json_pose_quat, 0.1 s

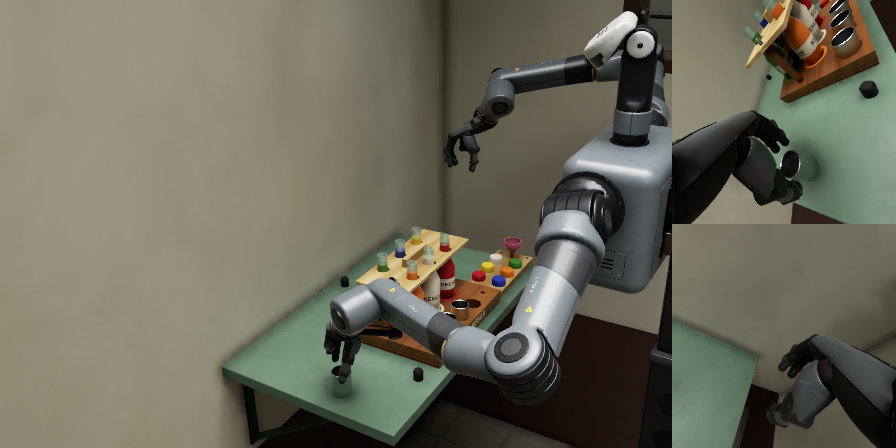R 569 -347 266, 0 0 -100, 97 -23 0, 50, tips 16 13 124, 27 80 125, 6 80 124, -13 40 66. L 471 364 71, 17 13 -98, -63 78 0, 54, tips 17 -12 123, 27 -82 125, 6 -82 125, -13 -40 66. Base. Camera -300 1356 960, 56 -72 -41, -81 -59 -5
{"right": {"position": [0.569, -0.347, 0.266], "rotation": [0.001, -0.785, -0.619, -0.001], "gripper": 0.050, "thumb": [0.016, 0.013, 0.124], "index": [0.027, 0.080, 0.125], "middle": [0.006, 0.080, 0.124], "ring": [-0.013, 0.040, 0.066]}, "left": {"position": [0.471, 0.364, 0.071], "rotation": [0.101, -0.331, 0.937, 0.035], "gripper": 0.054, "thumb": [0.017, -0.012, 0.123], "index": [0.027, -0.082, 0.125], "middle": [0.006, -0.082, 0.125], "ring": [-0.013, -0.040, 0.066]}, "base": [0.000, 0.000, 0.000]}

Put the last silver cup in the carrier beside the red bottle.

{"right": {"middle": [0.006, 0.079, 0.124], "ring": [-0.013, 0.040, 0.067]}, "left": {"position": [0.471, 0.364, 0.055], "gripper": 0.053, "thumb": [0.016, -0.012, 0.123], "index": [0.027, -0.082, 0.124]}}
